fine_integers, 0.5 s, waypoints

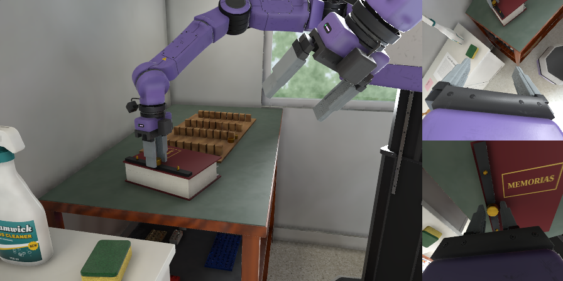R 611 -361 87, 0 0 -100, -91 -41 0, 34. L 578 71 321, 21 -62 -76, -87 24 -44, 94. Base. Camera 978 406 436, -55 -77 -34, -81 58 -1
61059,-36057,8658,-26339,17096,54,3402,57807,7124,32117,15375,-23333,10054,9400,0,0,0

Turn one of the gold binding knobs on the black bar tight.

61123,-36055,8656,-31384,-1121,60,3402,57796,7122,32121,15375,-23332,10055,9400,-2,1,-1
